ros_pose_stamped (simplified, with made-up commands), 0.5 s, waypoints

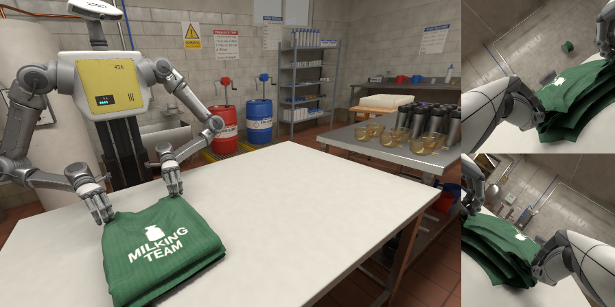R 477 -168 886, 58 8 -81, 80 11 59, 0, tips 18 46 132, 24 60 135, 6 61 134, -11 57 132. L 492 55 886, 57 -12 -81, -79 17 -59, 0, tips 18 -47 132, 24 -61 135, 7 -60 135, -11 -56 131. Base. Camera 1179 -151 1308, -76 54 -37, 60 80 -7
right_pose: {position: {x: 0.4772, y: -0.1684, z: 0.8862}, orientation: {x: 0.624, y: 0.718, z: 0.232, w: 0.203}}
right_gripper: {position: 0.0000}
right_thumb: {thumb_x: 0.0180, thumb_y: 0.0460, thumb_z: 0.1320}
right_index: {index_x: 0.0243, index_y: 0.0603, index_z: 0.1348}
right_middle: {middle_x: 0.0065, middle_y: 0.0605, middle_z: 0.1344}
right_ring: {ring_x: -0.0113, ring_y: 0.0570, ring_z: 0.1315}
left_pose: {position: {x: 0.4915, y: 0.0545, z: 0.8862}, orientation: {x: -0.600, y: 0.738, z: -0.239, w: 0.194}}
left_gripper: {position: 0.0000}
left_thumb: {thumb_x: 0.0181, thumb_y: -0.0471, thumb_z: 0.1324}
left_index: {index_x: 0.0243, index_y: -0.0612, index_z: 0.1353}
left_middle: {middle_x: 0.0068, middle_y: -0.0599, middle_z: 0.1346}
left_ring: {ring_x: -0.0110, ring_y: -0.0560, ring_z: 0.1312}
base: {forward: 0.0000, left: 0.0000, turn_left: 0.000}

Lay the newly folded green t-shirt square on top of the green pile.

right_pose: {position: {x: 0.4732, y: -0.1690, z: 0.8843}, orientation: {x: 0.624, y: 0.718, z: 0.233, w: 0.203}}
right_gripper: {position: 0.0114}
right_thumb: {thumb_x: 0.0159, thumb_y: 0.0369, thumb_z: 0.1342}
right_index: {index_x: 0.0248, index_y: 0.0643, index_z: 0.1358}
right_middle: {middle_x: 0.0065, middle_y: 0.0640, middle_z: 0.1349}
right_ring: {ring_x: -0.0113, ring_y: 0.0648, ring_z: 0.1315}
left_pose: {position: {x: 0.4871, y: 0.0551, z: 0.8845}, orientation: {x: -0.600, y: 0.738, z: -0.239, w: 0.194}}
left_gripper: {position: 0.0090}
left_thumb: {thumb_x: 0.0166, thumb_y: -0.0380, thumb_z: 0.1345}
left_index: {index_x: 0.0245, index_y: -0.0634, index_z: 0.1354}
left_middle: {middle_x: 0.0064, middle_y: -0.0636, middle_z: 0.1357}
left_ring: {ring_x: -0.0110, ring_y: -0.0637, ring_z: 0.1312}
base: {forward: 0.0000, left: 0.0001, turn_left: 0.000}
